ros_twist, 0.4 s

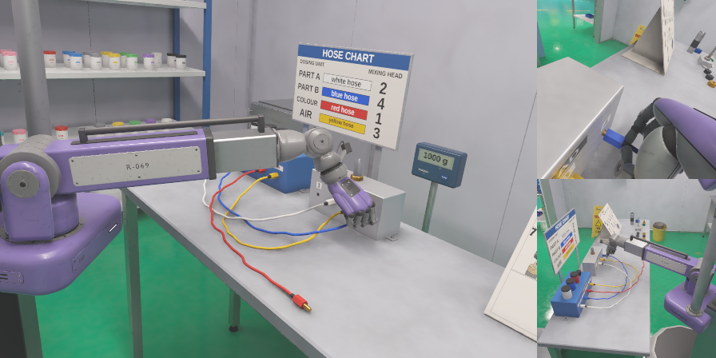R 739 182 40, 15 31 -94, 73 -67 -11, 0, tips 16 37 104, 19 55 103, 7 33 70, -8 29 64, -17 31 57. Base. Camera 582 -793 479, -7 94 -33, 99 9 6

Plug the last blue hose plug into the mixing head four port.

twist: {linear: {x: 0.015, y: 0.017, z: 0.004}, angular: {x: 0.00, y: 0.00, z: 0.00}}
gripper: {position: 0.000}
thumb: {thumb_x: 0.000, thumb_y: 0.000, thumb_z: 0.000}
index: {index_x: 0.000, index_y: 0.000, index_z: 0.000}
middle: {middle_x: 0.000, middle_y: 0.000, middle_z: 0.000}
ring: {ring_x: 0.000, ring_y: 0.000, ring_z: 0.000}
little: {little_x: 0.000, little_y: 0.000, little_z: 0.000}
cmd_vel: {linear: {x: -0.001, y: -0.001}, angular: {z: -0.002}}
